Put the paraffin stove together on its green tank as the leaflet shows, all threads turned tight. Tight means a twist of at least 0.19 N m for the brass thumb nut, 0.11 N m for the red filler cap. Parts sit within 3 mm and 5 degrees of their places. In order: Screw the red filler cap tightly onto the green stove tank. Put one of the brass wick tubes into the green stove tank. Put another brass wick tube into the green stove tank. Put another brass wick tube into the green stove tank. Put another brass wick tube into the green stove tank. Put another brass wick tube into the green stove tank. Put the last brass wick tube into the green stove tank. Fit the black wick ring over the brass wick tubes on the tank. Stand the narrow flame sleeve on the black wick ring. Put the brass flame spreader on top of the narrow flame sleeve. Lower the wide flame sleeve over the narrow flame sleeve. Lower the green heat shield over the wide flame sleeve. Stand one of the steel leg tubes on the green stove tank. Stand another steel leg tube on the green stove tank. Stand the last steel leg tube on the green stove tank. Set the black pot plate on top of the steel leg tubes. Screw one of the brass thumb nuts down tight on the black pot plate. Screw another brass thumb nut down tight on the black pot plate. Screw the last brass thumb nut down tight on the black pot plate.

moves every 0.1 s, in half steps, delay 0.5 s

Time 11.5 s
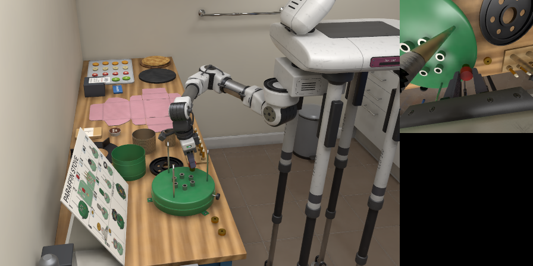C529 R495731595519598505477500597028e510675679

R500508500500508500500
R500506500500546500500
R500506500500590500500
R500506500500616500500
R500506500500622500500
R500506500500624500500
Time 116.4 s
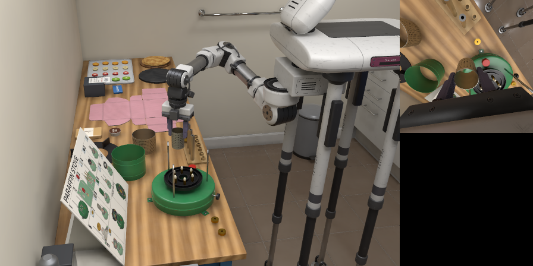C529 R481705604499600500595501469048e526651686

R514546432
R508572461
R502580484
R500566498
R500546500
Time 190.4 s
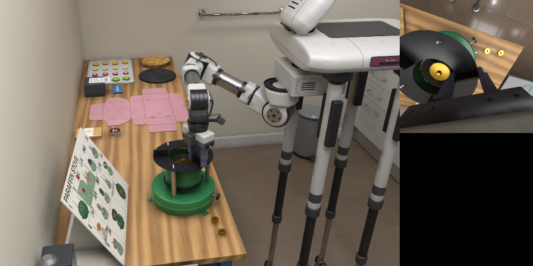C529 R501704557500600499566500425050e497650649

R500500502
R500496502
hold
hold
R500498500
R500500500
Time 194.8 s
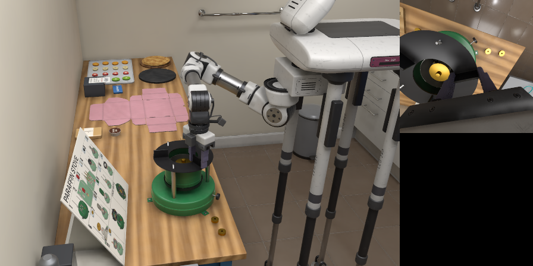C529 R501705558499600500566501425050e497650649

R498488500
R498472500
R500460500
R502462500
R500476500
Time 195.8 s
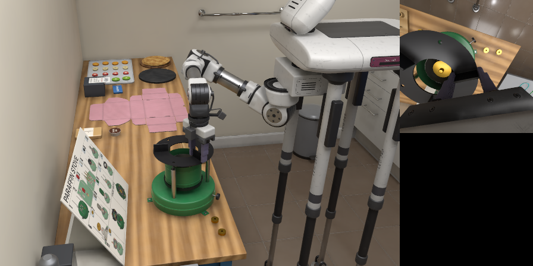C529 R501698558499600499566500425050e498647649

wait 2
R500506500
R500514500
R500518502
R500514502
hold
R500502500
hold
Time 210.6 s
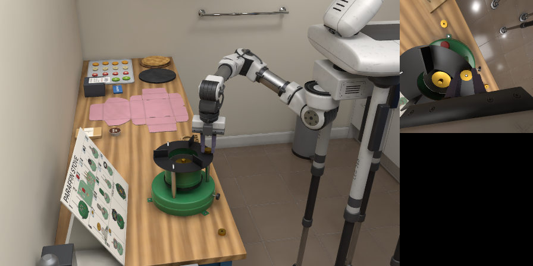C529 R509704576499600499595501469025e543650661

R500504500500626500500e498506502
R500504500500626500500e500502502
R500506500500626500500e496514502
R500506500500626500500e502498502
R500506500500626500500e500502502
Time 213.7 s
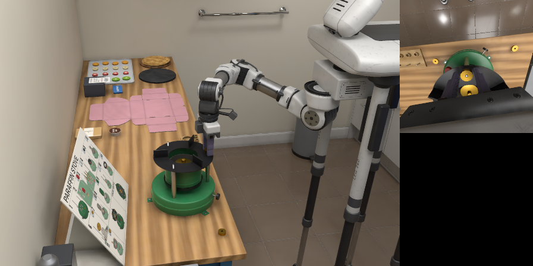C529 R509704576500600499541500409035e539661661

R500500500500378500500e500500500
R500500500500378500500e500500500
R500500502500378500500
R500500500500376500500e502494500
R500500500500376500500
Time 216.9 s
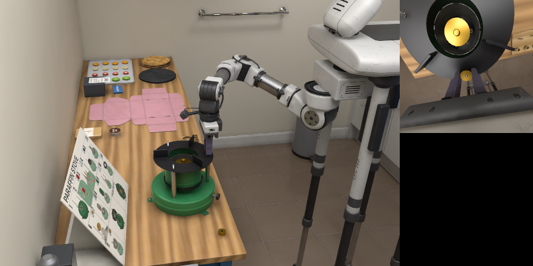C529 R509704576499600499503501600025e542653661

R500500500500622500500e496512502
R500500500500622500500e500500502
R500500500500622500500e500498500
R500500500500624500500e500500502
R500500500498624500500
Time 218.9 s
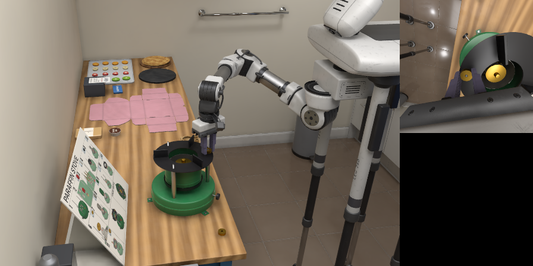C529 R509704576500600499410499456025e544648661

R500500502500498500510
hold
hold
hold
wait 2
R500500498500474500500
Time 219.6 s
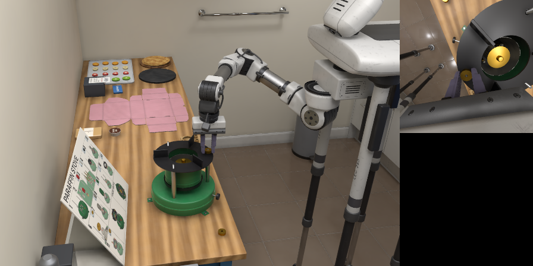C529 R509704576500600499401499489025e543650661

R500500498500430500500
R500500500500394500500e484540500
R500500500500380502500
R500502500500378502500
R500500498500378500500
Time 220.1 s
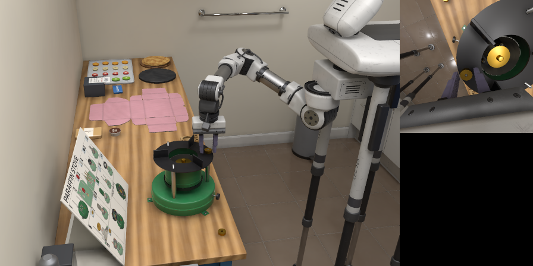C529 R509704576499600499401499484035e543650661

R500500500502376500500
R500500500500376500500e498508500
R500502500500378500500
R500500500500378500500e500502500
R500500500500378500500e500498498
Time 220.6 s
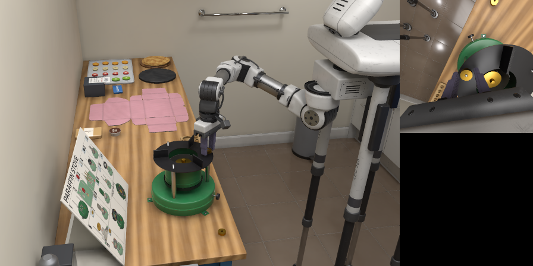C529 R509704576499600499450499414035e541658662

R500500500500378500500
R500500500500378500500e502492502
R500500500500376500500e502494502
R500500502500376500500
R502500500500376500500e500502500
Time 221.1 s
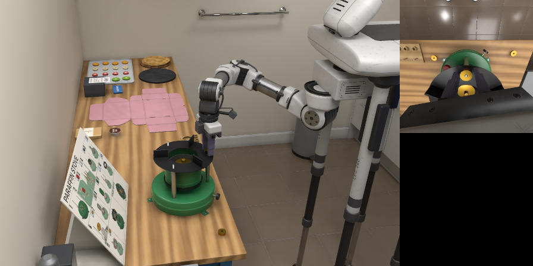C529 R509704576499600499551500414035e539662661

R500500500500378500500e500498498
R500500500500378500500e502496502
R500500500500378500500e502496502
R500500500500378500500
R500500500500378500500e500500500
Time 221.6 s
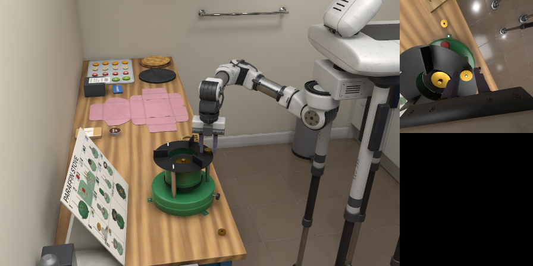C529 R509705576499600499599501513035e539662661

R500500498500376500500e500496498
R500500500500376500500
R500500500500378500500e502494500
R500502500500378500500
R500500500502378500500e496510498
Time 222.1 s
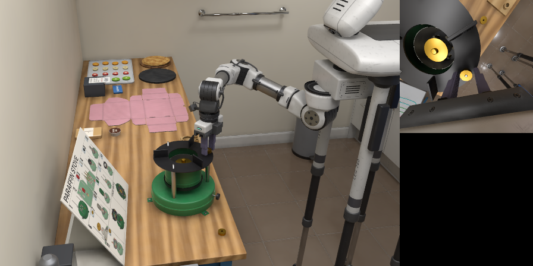C529 R509704576499600499538501592035e539662661

R500500500500402500500
R500500500500448500500
R500500500500484500500
hold
hold
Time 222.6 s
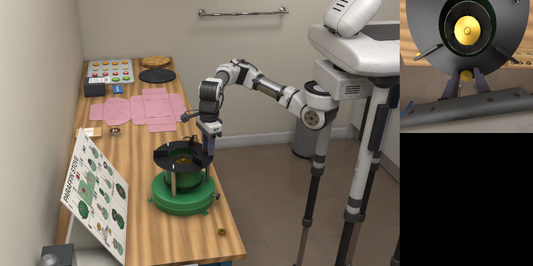C529 R510704576499600499438500579035e539662661

R500500500500500500466
hold
hold
hold
hold
hold
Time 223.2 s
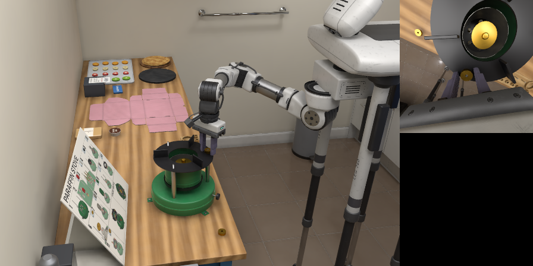C529 R509705576499600499422500562035e538664661

R500500500500508500500
R500500500500548500500
R500500500500590500500
R500500500500616500500
R500500500500622500500
R500500500500624500500e516456502
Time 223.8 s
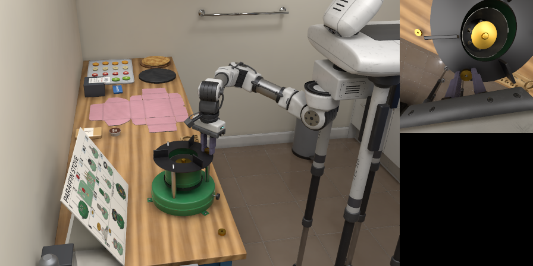C529 R509705576499600500422500562025e538664661

R500500500500624500500
R500500500500622500500
R500500500500622500500e508478499
R500500500500622500500e502494500
R500500500500624500500e502496500
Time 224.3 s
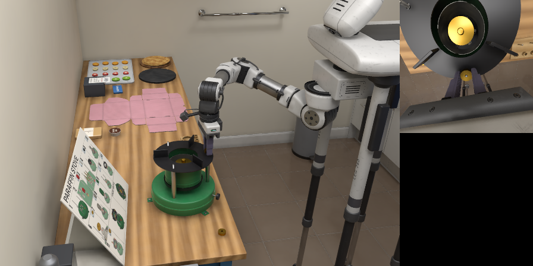C529 R509705576499600499482500598025e540658661

R500500500500624500500e500500500
R500500500500622500500e500500502
R500500500500622500500e498506502
R500500500500622500500e502494500
R500500500500624500500e498508502
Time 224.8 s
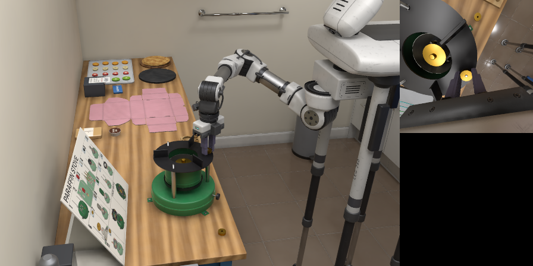C529 R509705576499600499583501556025e543650661

R500500500500624500500
R500500500500624500500e500504502
R500500500500622500500e500498498
R500500500500622500500e500502502
R500500500500622500500e500498500
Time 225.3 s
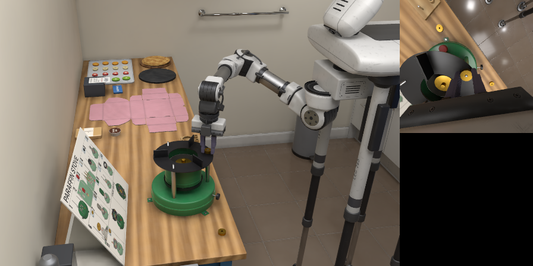C529 R509705576499600499589500455025e543651661

R500500500500624500500e498504500
R500500500500624500500e498506500
R500500500500622500500e502494500
R500500500500622500500e500500500
R500500500500622500500e502494500
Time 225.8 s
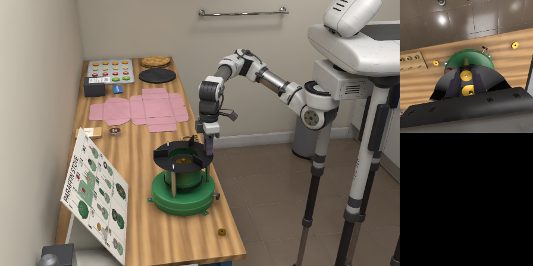C529 R509705576499600499505499400025e543650661

R500500500500616500500
R500500500500576500500
R500500500500534500500
hold
hold
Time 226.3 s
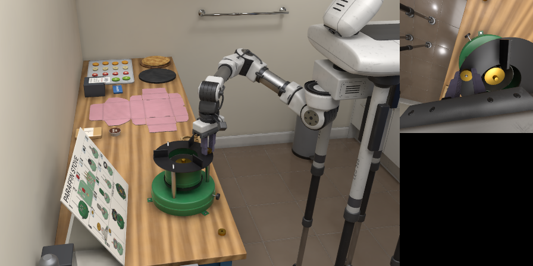C529 R509705576499600500421499438025e543650661

R500500500500498500510
hold
hold
hold
hold
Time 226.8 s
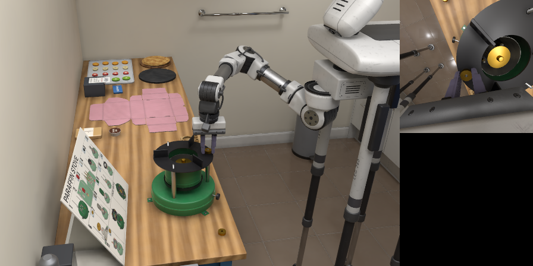C529 R509705576499600500401499489025e544647661

hold
R500500500500492500500
R500500500500454500500
R500500500500410500500
R500500500500384500500e485544506
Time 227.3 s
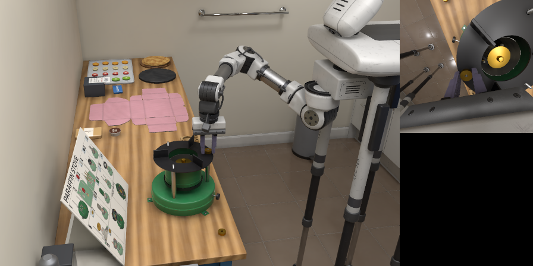C529 R509705576499600500401499489034e544647661

R500500500500378500500
R500500500500378500500
R500500500500378500500
R500500500500376500500
R500502500500376500500
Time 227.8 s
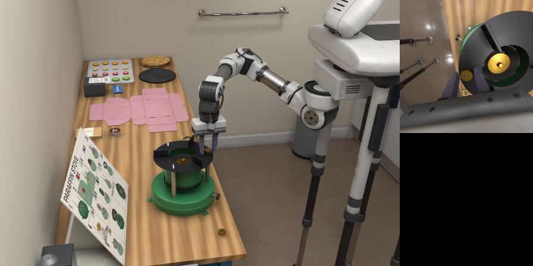C529 R509705576499600500413499451035e542652661

R500500500500378500500e498508500
R500500500500378500500
R500500500500378500500e502490498
R500500498500376500500e502494502
R500500500500378500500
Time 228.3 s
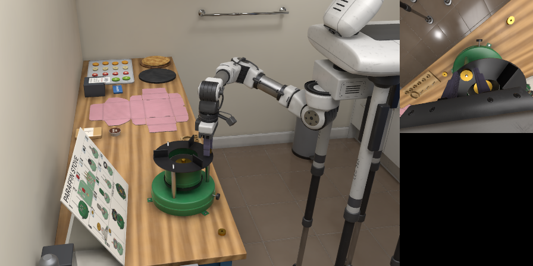C529 R509705576499600499500499400035e539662661

R500500500500378500500e500500502
R500502500500378500500e500500500
R500500502500376500500e502496502
R502500500500376500500e502496502
R500498500500378500500
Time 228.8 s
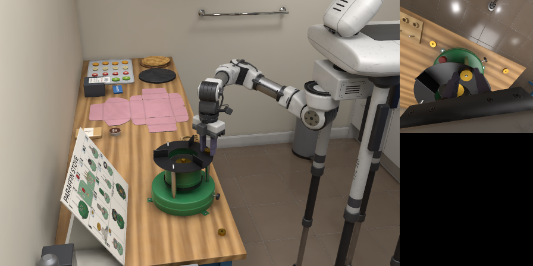C529 R509705576499600500587500451035e539662661

R500500500500378500500e500502500
R500500500500378500500e502496500
R500500500500378500500
R500500500500376500500e500500500
R500502500500376500500e500496498
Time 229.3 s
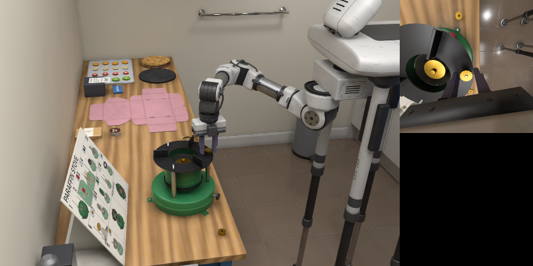C529 R509705576499600500585501552035e539661661

R500500500502378500500
R500500500500378500500
R500500500500384500500
R500500500500424500500
R500500500500468500500
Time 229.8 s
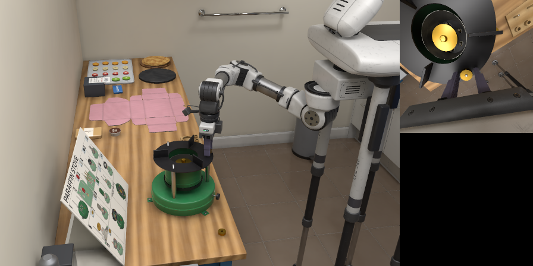C529 R509705576499600499507501600035e539662661

hold
R500500500
hold
R500500500500500500466
R500500500
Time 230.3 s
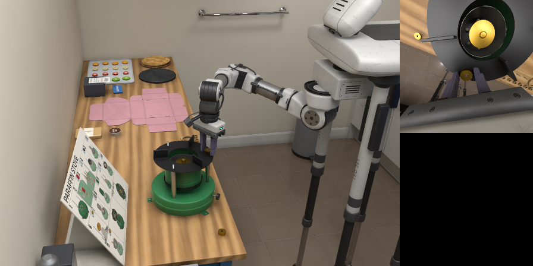C529 R509705576499600499422500563035e538666661

hold
hold
hold
hold
R500500500500526500500
R500500500500570500500
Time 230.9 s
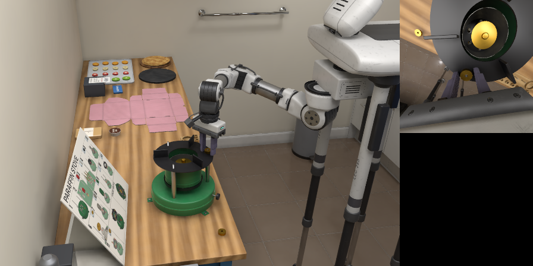C529 R509705576499600499422500562035e538666661

R500500500500606500500
R500500500500620500500
R500500500500622500500
R500500500500624500500
R500500500500624500500e516454500
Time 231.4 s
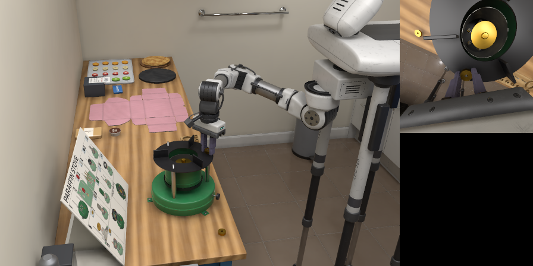C529 R509705576499600499429500571025e538665661

R500500500500622500500
R500500500500622500500
R500500500500622500500e506482499
R500500500500624500500e502494502
R500500500498624500500e502498502
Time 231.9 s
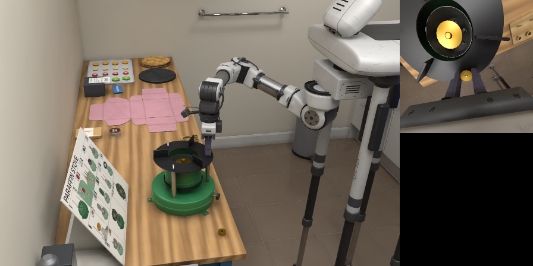C529 R509705576499600499514501599025e540658662

R500500500498624500500e502502502
R500500500500622500500
R500500500500622500500e498506502
R500500500500622500500e498504502
R500500500500622500500e496512504
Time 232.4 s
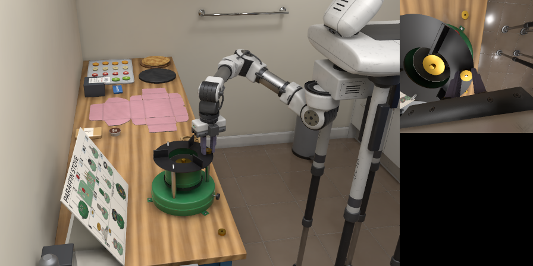C529 R509705576499600500596501527025e543650661

R500500500500624500500e504492502
R500500500498624500500e500504502
R500500500498624500500e502498502
R500500500500622500500e498506502
R500500500500622500500e500500500
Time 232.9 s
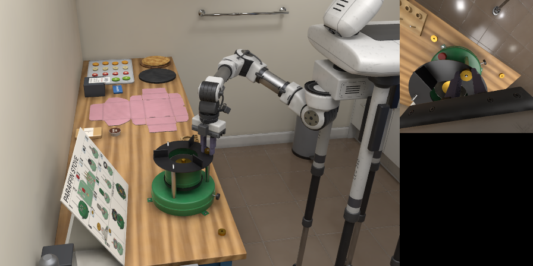C529 R509705576499600499578500437025e543651661

R500500500500622500500e502496500
R500500500498624500500e500500500
R500500500498624500500
R500500500498622500500e510476497
R500500500500598500500
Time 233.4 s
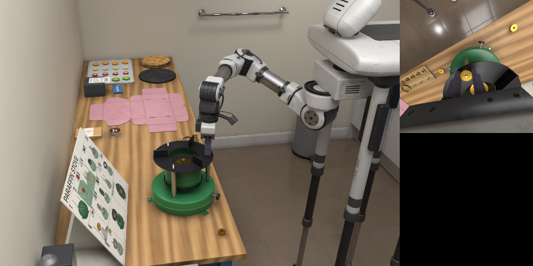C529 R509705576499600499473499404025e543651661

R500500500500554500500
hold
hold
hold
R500500500500500500510
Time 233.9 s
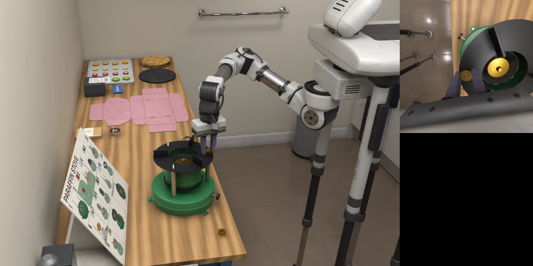C529 R509705576499600500406499466025e544648661

hold
hold
hold
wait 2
R500500500500476500500
R500500500500434500500
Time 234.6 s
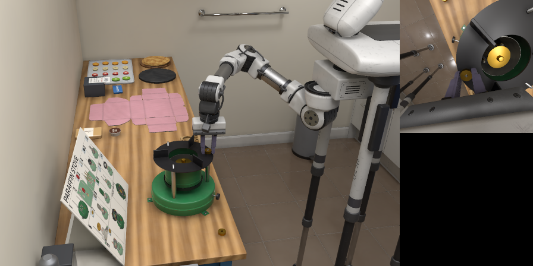C529 R509705576499600500401499489029e545646661

R500500500500400500500
R500500500500388500500
R500500498500386500500e484542504
R500500498500386500500
R500500500500386500500
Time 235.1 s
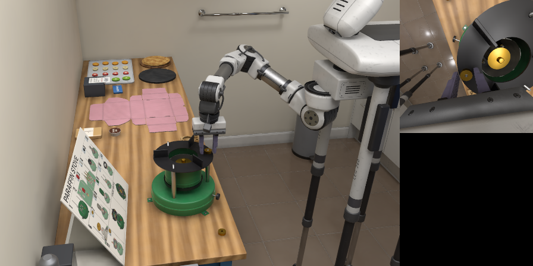C529 R509705576499600499404499471035e544647661

R500500500500386500500
R502500500500386500500e488538499
R502500500500386500500e492522497
R500500500500386500500e500500500
R500500500500386502500
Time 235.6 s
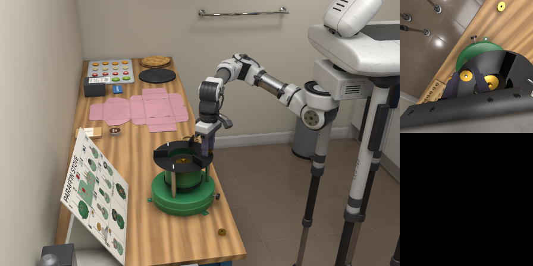C529 R509705576499600499471499404035e541657662

R500500500500386502500e500502500
R500500500500386500500e500496498
R500500500500386500500
R500500500500386500500e498504498
R500500500500410500500e504488500
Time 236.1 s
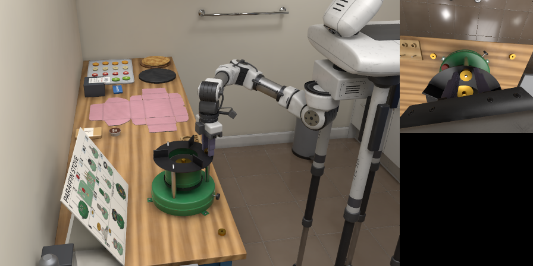C529 R509705576500600499555499417035e539661662

R500500500500452500500
R502500500500486500500
R500500500
hold
R500500500500500500466
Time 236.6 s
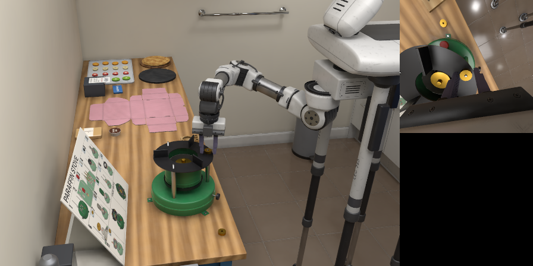C529 R509705576499600499600501499035e539662661

hold
hold
hold
hold
hold
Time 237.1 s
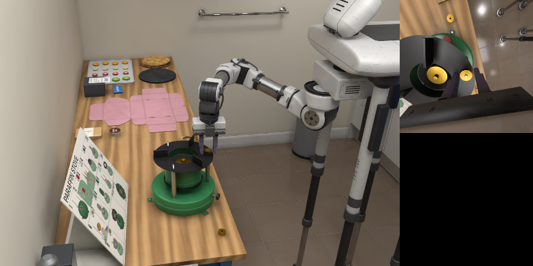C529 R510705576500600499599501512035e540660661

R502500502500508500500
R502500502500550500500
R502500502500596500500
R502500500500622498500
R502500500500628498500
R502500500500630498500
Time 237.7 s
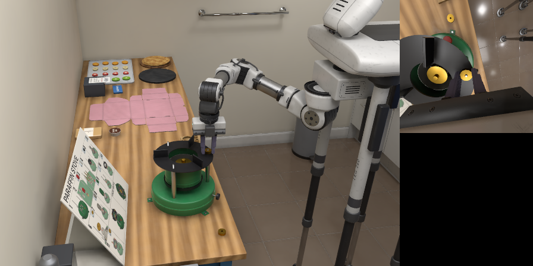C529 R509705576499600499599501511025e540660661

R502500502500630500500e506482499
R502500502500630500500
R502500500500630498500e498504500
R502500500500630498500e502498500
R502500500498630498500e496514502
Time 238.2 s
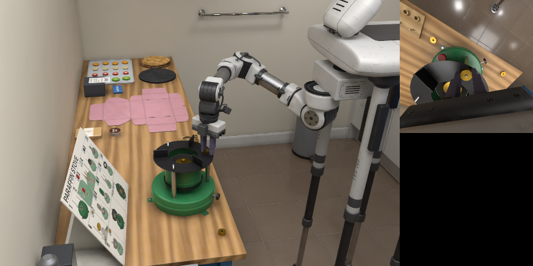C529 R509705576499600499566500425025e543651661

R502500500498630500500e502498502
R502500498500628500500e496508500
R502500498500628500500e500496498
R502500498498620500500
R502500498498580500500
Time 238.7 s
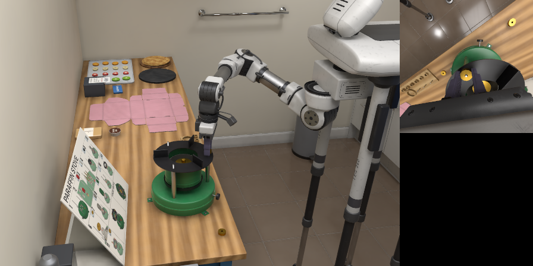C529 R509705576499600499462499408025e543650661

hold
hold
hold
R502500500500502500517
hold
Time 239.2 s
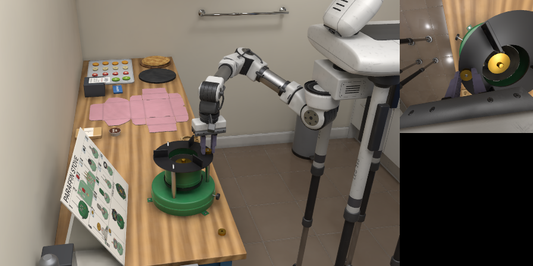C529 R509705576498600500403498477025e543649661

hold
hold
hold
hold
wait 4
R498488500
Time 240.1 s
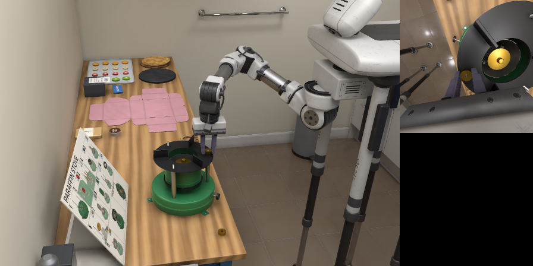C529 R509705576498600499401498483028e544647661

R498466502
R494452521500502500500
R488450552500504500500
R477462583500508498500e540500548
R471476602500510498500e545512557
R470496610500510500500e547518557
